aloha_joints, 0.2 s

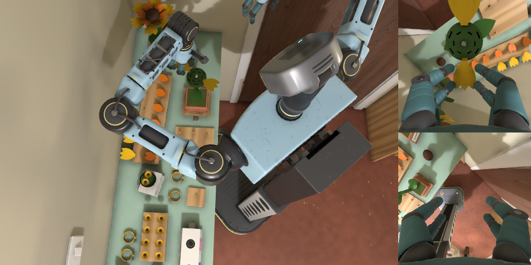R joints 127 64 -107 118 -69 97 -36, 397 -246 353, 1 0 -100, -1 -100 0, 74, tips 19 -45 131, 19 45 131, -19 45 131, -19 -45 131. L joints 90 29 -81 106 89 -99 5, 430 58 280, 6 2 -100, -30 95 0, 34, tips 19 25 131, 19 -25 131, -19 -25 131, -19 25 131. Torso joints 759. Base. Camera -40 367 1284, 23 -19 -95, -62 -78 0
[1.578, 0.499, -1.411, 1.854, 1.562, -1.731, 0.085, 0.31, 0.019, 0.025, 0.131, 0.019, -0.025, 0.131, -0.019, -0.025, 0.131, -0.019, 0.025, 0.131, 2.214, 1.118, -1.867, 2.067, -1.206, 1.685, -0.628, 0.67, 0.019, -0.045, 0.131, 0.019, 0.045, 0.131, -0.019, 0.045, 0.131, -0.019, -0.045, 0.131, 0.759, 0.000, 0.000, 0.000]

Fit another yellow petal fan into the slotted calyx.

[1.564, 0.501, -1.421, 1.856, 1.546, -1.718, 0.075, 0.31, 0.019, 0.024, 0.131, 0.019, -0.025, 0.131, -0.019, -0.021, 0.131, -0.019, 0.022, 0.130, 2.214, 1.118, -1.867, 2.067, -1.206, 1.685, -0.628, 0.67, 0.019, -0.046, 0.131, 0.019, 0.046, 0.131, -0.019, 0.046, 0.131, -0.019, -0.046, 0.131, 0.759, 0.000, 0.000, 0.000]
